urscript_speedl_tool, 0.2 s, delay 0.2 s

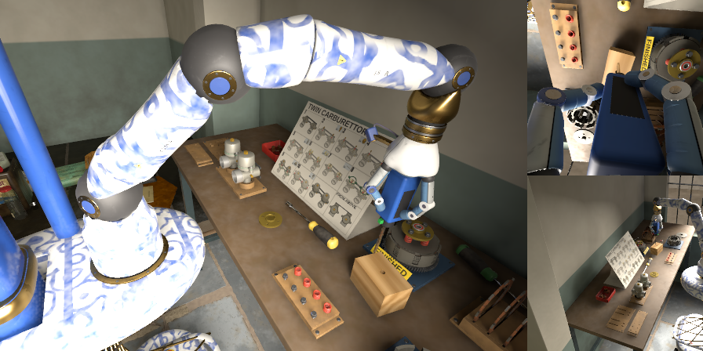R 254 333 438, -5 100 3, 100 5 4, 36, tips 0 -22 143, 31 3 145, -19 16 144. Base. Camera 1410, 1 52 85, 100 -2 0

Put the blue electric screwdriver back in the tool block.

speedl(in_tool([-0.024, 0.012, 0.005, 0.03, 0.02, 0.05]), a=5)
rq_move(219)
set_thumb([0.000, 0.000, 0.000])
set_index([0.000, 0.000, 0.000])
set_middle([0.000, 0.000, 0.000])
set_base([0.000, 0.000, 0.00])
